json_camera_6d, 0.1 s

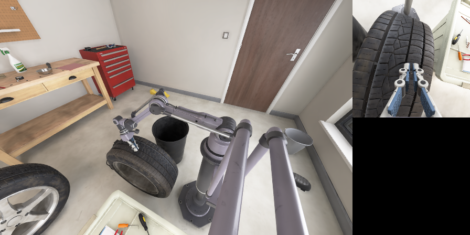R -291 221 846, 35 86 38, -19 46 -87, 6. Camera 1396, 0 -76 -64
{"arm": {"position": [-0.291, 0.221, 0.846], "rotation": [0.917, -0.229, -0.325, -0.193, 0.459, -0.867], "gripper": 0.006}}

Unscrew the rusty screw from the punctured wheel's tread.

{"arm": {"position": [-0.292, 0.228, 0.856], "rotation": [0.924, -0.302, -0.236, -0.057, 0.500, -0.864], "gripper": 0.000}}
